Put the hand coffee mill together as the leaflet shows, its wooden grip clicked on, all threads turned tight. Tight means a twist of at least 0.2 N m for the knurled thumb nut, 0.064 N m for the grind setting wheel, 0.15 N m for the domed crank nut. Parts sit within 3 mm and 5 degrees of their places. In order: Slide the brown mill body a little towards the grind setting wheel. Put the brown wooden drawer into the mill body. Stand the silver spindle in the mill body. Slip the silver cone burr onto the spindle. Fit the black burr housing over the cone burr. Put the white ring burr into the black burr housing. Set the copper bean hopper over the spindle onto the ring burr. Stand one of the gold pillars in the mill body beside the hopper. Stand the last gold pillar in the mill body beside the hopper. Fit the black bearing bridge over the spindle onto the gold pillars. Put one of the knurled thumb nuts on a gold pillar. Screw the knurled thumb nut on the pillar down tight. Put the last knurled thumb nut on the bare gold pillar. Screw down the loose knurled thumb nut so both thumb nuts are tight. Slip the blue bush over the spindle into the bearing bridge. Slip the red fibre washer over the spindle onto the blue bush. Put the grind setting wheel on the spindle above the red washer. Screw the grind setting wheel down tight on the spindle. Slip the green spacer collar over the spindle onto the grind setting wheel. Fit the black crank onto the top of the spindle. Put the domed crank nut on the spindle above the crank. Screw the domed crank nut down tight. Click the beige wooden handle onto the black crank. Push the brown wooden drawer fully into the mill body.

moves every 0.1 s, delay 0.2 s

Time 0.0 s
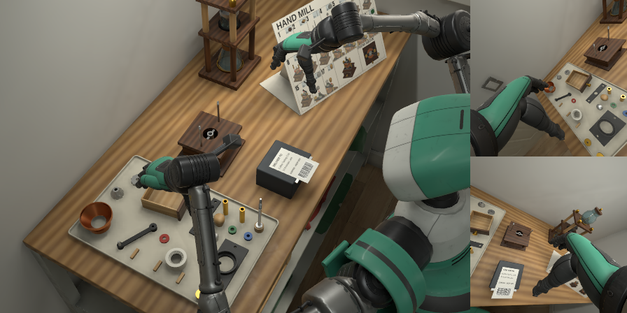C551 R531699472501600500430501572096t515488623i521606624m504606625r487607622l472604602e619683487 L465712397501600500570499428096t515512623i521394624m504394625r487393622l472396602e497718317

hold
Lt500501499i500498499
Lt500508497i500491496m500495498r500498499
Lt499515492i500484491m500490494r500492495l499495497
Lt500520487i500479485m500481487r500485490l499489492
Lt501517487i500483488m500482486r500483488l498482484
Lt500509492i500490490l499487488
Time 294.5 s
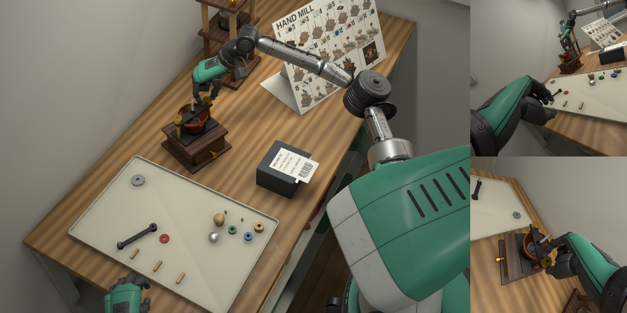C551 R478747501498600500400498497005t504533625i525561625m507545570r490542562l479541556e578722480 L447759364514584553521550416016t515468624i521438625m504438625r487437622l472435609e501755263

Rt512512495i495490496
hold
Ri499488497
Rt503499500i498503500
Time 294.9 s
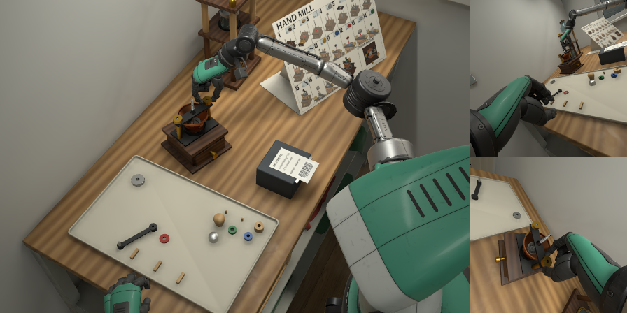C551 R478747501498600500400498497010t514530624i516565625m507545570r490542562l479541556e578722480 L447759364514584553521550416016t515468624i521438625m504438625r487437622l472435609e501755263

Rt502496500i498505500
Rt500496500i499505500
Rt494498500i505503500
Rt487502500i512498500
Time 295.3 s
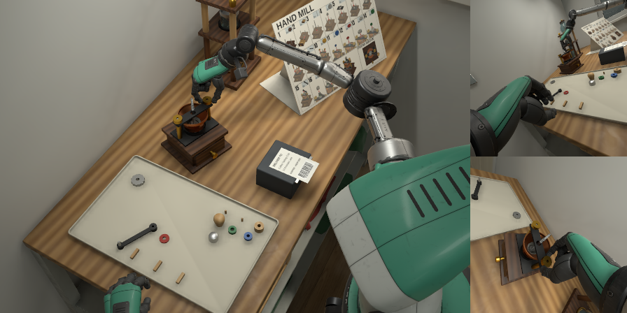C551 R478747501498600500400498497014t516528624i515569625m507545570r490542562l479541556e578722480 L447759364514584553521550416016t515468624i521438625m504438625r487437622l472435609e501755263

Rt484506500i515494500
Rt488508500i511492500
Rt497509499i503491499
Rt506512499i497489498
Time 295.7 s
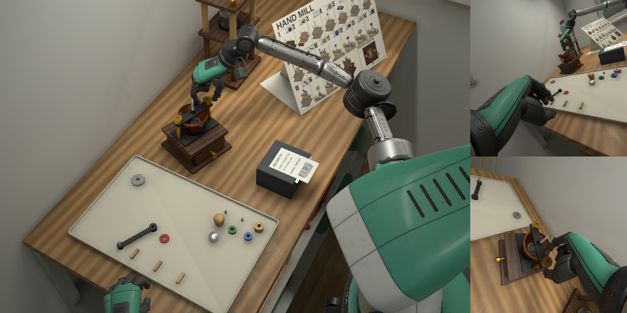C551 R478747501498600500400498497009t500531624i530565625m507545570r490542562l479541556e578722480 L447759364514584553521550416016t515468624i521438625m504438625r487437622l472435609e501755263

Rt510513499i494488497
Rt511508500i495492498
Rt511507499
Rt512507498i495493497
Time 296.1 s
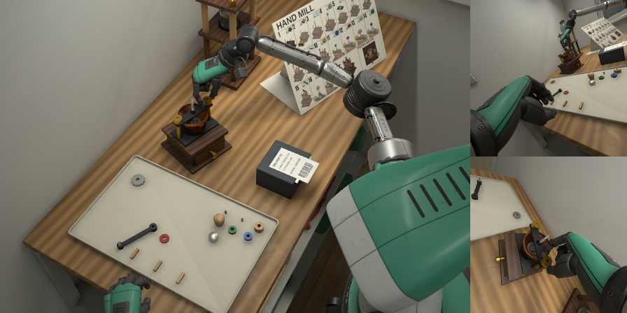C551 R478747501498600500400498497001t501536624i528559625m507545570r490542562l479541556e579722480 L447759364514584553521550416016t515468624i521438625m504438625r487437622l472435609e501755263

Rt512508497i494493496
Rt512509497i493492496
Rt512510497i493492497
Rt512512496i494490497
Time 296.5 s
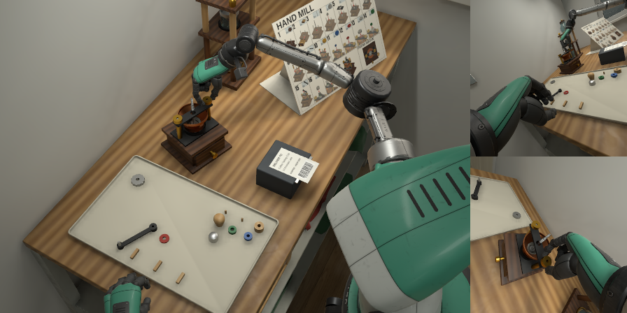C551 R478747501498600500400498497006t506532624i523563625m507545570r490542562l479541556e578722480 L447759364514584553521550416016t515468624i521438625m504438625r487437622l472435609e501755263

Rt511513496i496489497
Rt509514496
Rt504500500i498502500
Rt503496500i499504500
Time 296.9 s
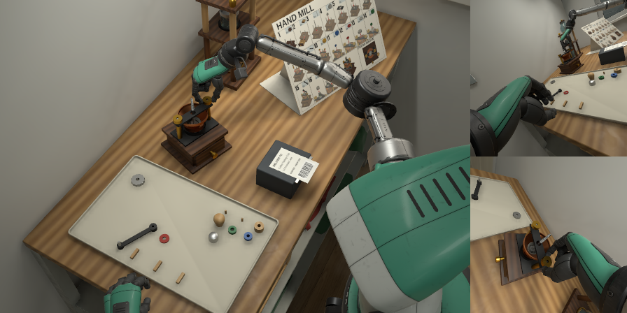C551 R478747501498600500400498497010t514530625i516565625m507545570r490542562l479541556e578722480 L447759364514584553521550416016t515468624i521438625m504438625r487437622l472435609e501755263

Ri499505500
Rt497497499i503503499
Rt489500500i509500500
Rt484504500i514496500
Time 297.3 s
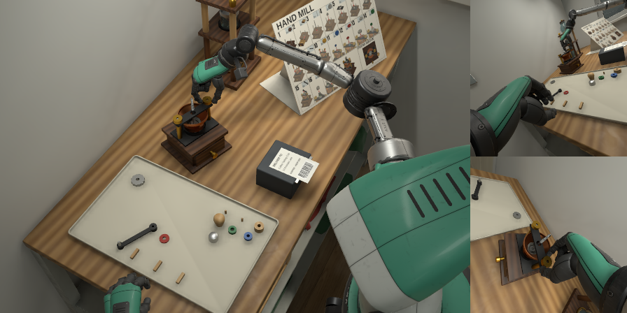C551 R478747501498600500400498497015t517527625i515569625m507545570r490542562l479541556e578722480 L447759364514584553521550416016t515468624i521438625m504438625r487437622l472435609e501755263

Rt485507500i513493500
Rt493509499i507492499
Rt503511499i499490498
Rt509513498i494488497
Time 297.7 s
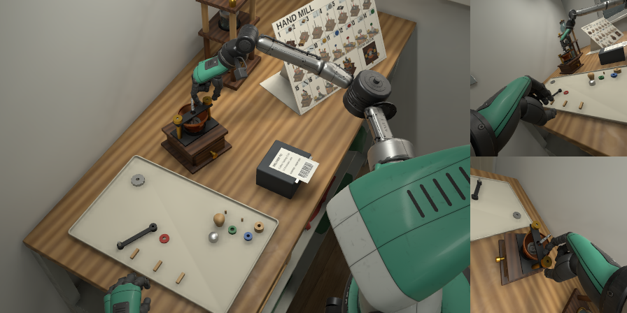C551 R478747501498600500400498497009t500531625i530565625m507545570r490542562l479541556e578722480 L447759364514584553521550416016t515468624i521438625m504438625r487437622l472435609e501755263

Rt512509500i494491498
Rt511508499
Ri495493498
Rt511508498i495492497
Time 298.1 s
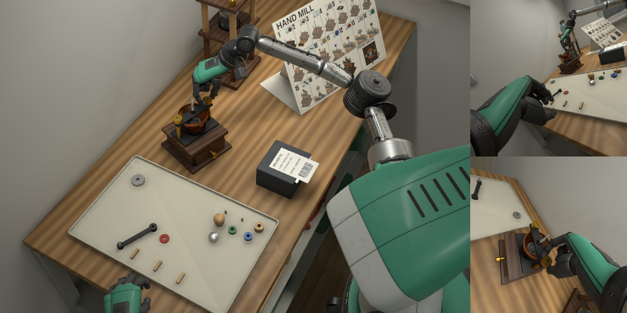C551 R478747501498600500400498497002t503535625i528560625m507545570r490542562l479541556e579722480 L447759364514584553521550416016t515468624i521438625m504438625r487437622l472435609e501755263

Rt512509497i494492496
Rt512510496i493492496
Rt512511496i493491496
Rt512512496i495490497
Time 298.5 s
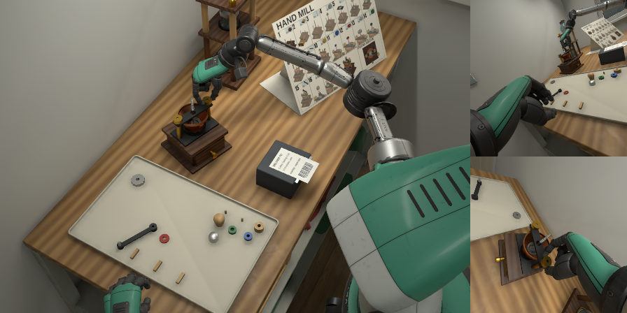C551 R478747501498600500400498497007t507532624i522563625m507545570r490542562l479541556e578722480 L447759364514584553521550416016t515468624i521438625m504438625r487437622l472435609e501755263

hold
Rt505500499i498501500
Rt502498500i498503500
Rt502496500i499505500
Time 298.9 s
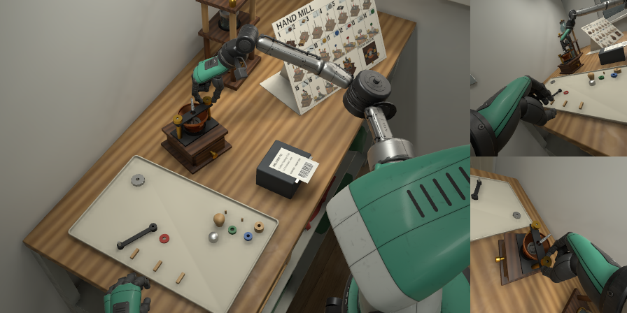C551 R478747501498600500400498497010t515530624i516566625m507545570r490542562l479541556e578722480 L447759364514584553521550416016t515468624i521438625m504438625r487437622l472435609e501755263

Rt499497500i501504500
Rt493499500i507502500
Rt486503500i513497500
Rt484507500i515493500
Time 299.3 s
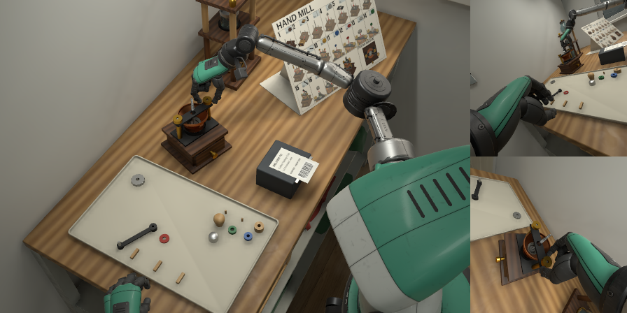C551 R478747501498600500400498497016t516526624i516570625m507545570r490542562l479541556e578722480 L447759364514584553521550416016t515468624i521438625m504438625r487437622l472435609e501755263

Rt489508500i509492500
Rt498510499i501491499
Rt507512499i495489498
Rt510513498i493488496
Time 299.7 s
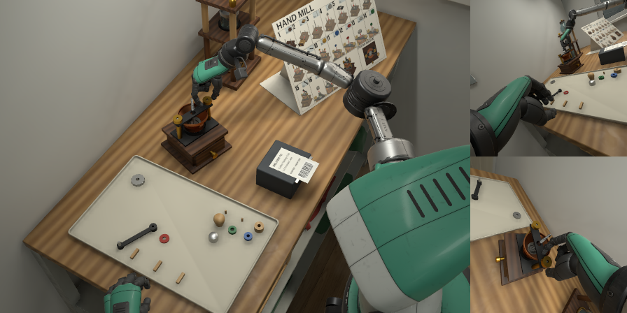C551 R478747501498600500400498497004t499534624i531562625m507545570r490542562l479541556e578722480 L447759364514584553521550416016t515468624i521438625m504438625r487437622l472435609e501755263

Rt511508499i495492497
Rt511507499i495493497
R500500500t512507498i495493497
Rt512508498i494492497
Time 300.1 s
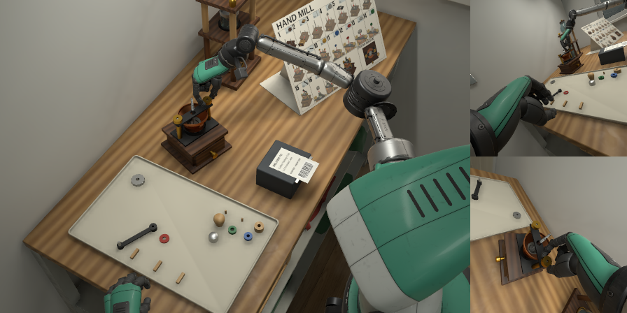C551 R478747501498600500400498497002t502535624i527560625m507545570r490542562l479541556e579722480 L447759364514584553521550416016t515468624i521438625m504438625r487437622l472435609e501755263

Rt512509497i494492497
Rt512511496i494491496
Rt512512496i495490496
Ri496489497
